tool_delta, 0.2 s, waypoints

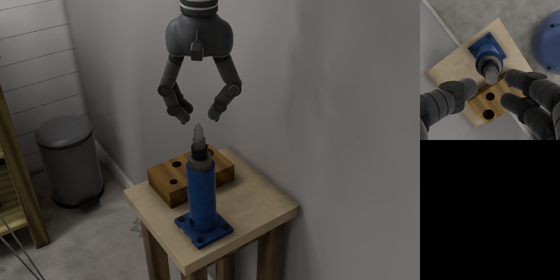R -32 423 720, -4 100 -1, -100 -4 9, 28, tips 0 -27 177, 15 25 178, -15 24 178. Camera 1459, -2 56 83, 100 3 0

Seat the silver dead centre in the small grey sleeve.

R499502457500500500519t500491500i500509500m500511500
